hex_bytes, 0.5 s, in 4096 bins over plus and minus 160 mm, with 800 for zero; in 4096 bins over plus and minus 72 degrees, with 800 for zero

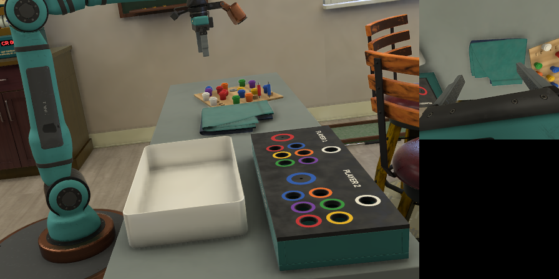R -49 214 1623, 0 100 0, -16 0 99, 110. Base. Camera 1238, -4 32 95, 99 12 0

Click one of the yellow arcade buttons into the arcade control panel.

5A4C558BA80180380097A800800800
